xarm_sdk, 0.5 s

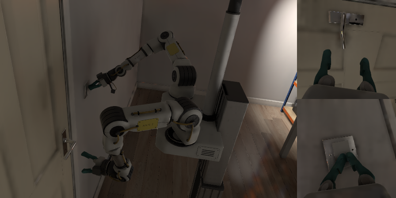R 567 -248 1161, 80 33 -50, -38 92 0, 0. L 458 189 1015, 98 -17 -10, -6 20 -98, 72. Camera 156 985 1834, 5 -87 -49, -99 -12 10
right.set_servo_cartesian([567.5, -247.6, 1160.7, 179.7, 59.8, -157.9])
right.set_gripper_position(0)
left.set_servo_cartesian([457.9, 188.6, 1014.7, -95.6, 10.6, -101.1])
left.set_gripper_position(850)

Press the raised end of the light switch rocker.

right.set_servo_cartesian([572.8, -247.4, 1160.6, 179.8, 59.8, -157.9])
left.set_servo_cartesian([486.1, 166.2, 1022.8, -94.7, 0.4, -89.6])
